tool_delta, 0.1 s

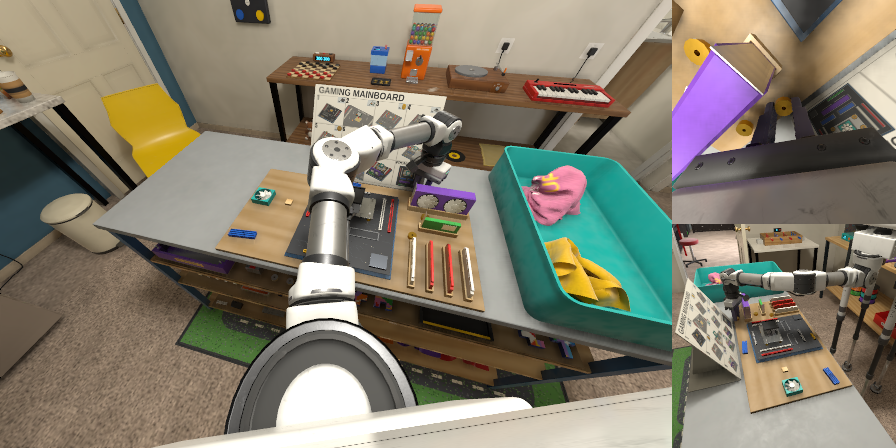R 283 517 566, 0 100 -1, -72 0 69, 22. Base. Camera 1370, 0 77 63, 100 0 0

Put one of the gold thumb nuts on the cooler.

R507503462500500501478 B500500500
